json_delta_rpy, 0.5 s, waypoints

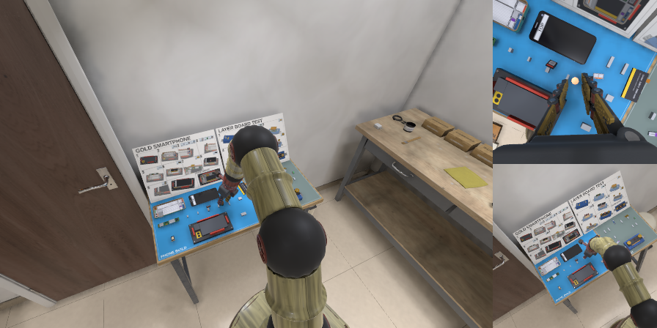R 648 -233 51, 32 6 -94, 19 -98 0, 30. Camera 41 134 992, 54 -47 -70, -65 -76 0

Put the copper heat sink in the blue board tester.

{"arm": {"position": {"x": 5.1, "y": 0.4, "z": -15.7}, "rotation": {"roll": -0.1, "pitch": -0.3, "yaw": -0.2}}}
